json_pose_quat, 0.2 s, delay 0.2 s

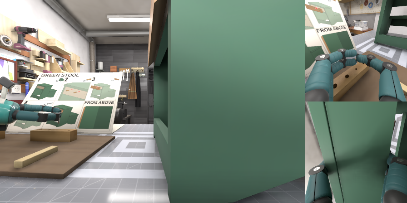R 532 23 1232, -36 93 -1, 0 -1 -100, 95, tips 0 -58 149, 12 49 146, -12 60 149. L 411 439 1042, 91 -39 -13, -40 -92 -6, 0, tips 0 9 129, 12 -7 130, -12 -7 130. Base. Head 25 0. Camera 188 39 1083, 91 42 0, 42 -91 0
{"right": {"position": [0.532, 0.023, 1.232], "rotation": [0.693, -0.697, -0.130, 0.131], "gripper": 0.095, "thumb": [0.000, -0.058, 0.149], "index": [0.012, 0.049, 0.146], "middle": [-0.012, 0.060, 0.149]}, "left": {"position": [0.411, 0.439, 1.042], "rotation": [0.112, 0.733, -0.171, 0.649], "gripper": 0.000, "thumb": [0.000, 0.009, 0.129], "index": [0.012, -0.007, 0.130], "middle": [-0.012, -0.007, 0.130]}, "base": [0.000, 0.000, 0.000], "head": [0.438, 0.000]}

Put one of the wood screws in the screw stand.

{"right": {"position": [0.534, 0.018, 1.233], "rotation": [0.695, -0.695, -0.127, 0.130], "gripper": 0.080, "thumb": [0.000, -0.025, 0.150], "index": [0.012, 0.023, 0.145], "middle": [-0.012, 0.035, 0.153]}, "left": {"position": [0.412, 0.438, 1.030], "rotation": [0.111, 0.733, -0.172, 0.649], "thumb": [0.000, 0.007, 0.129], "index": [0.012, -0.003, 0.127], "middle": [-0.012, -0.005, 0.129]}, "head": [0.436, 0.001]}
